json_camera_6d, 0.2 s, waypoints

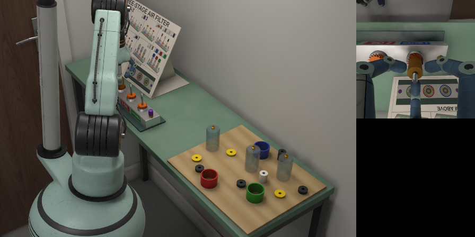R -220 -149 1996, 1 81 58, -8 -58 81, 34, tips 0 -25 132, 22 12 132, -22 13 132. Base. Camera 1991, -1 -81 -59
{"arm": {"position": [-0.220, -0.149, 1.996], "rotation": [-0.997, 0.052, -0.057, -0.077, -0.581, 0.810], "gripper": 0.034, "thumb": [0.000, -0.025, 0.132], "index": [0.022, 0.012, 0.132], "middle": [-0.022, 0.013, 0.132]}, "base": [0.000, 0.000, 0.000]}

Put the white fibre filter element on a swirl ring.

{"arm": {"position": [-0.213, -0.171, 1.971], "rotation": [-0.997, 0.055, -0.060, -0.081, -0.582, 0.809], "gripper": 0.034, "thumb": [0.000, -0.025, 0.133], "index": [0.022, 0.012, 0.132], "middle": [-0.022, 0.012, 0.133]}, "base": [0.000, 0.000, 0.000]}
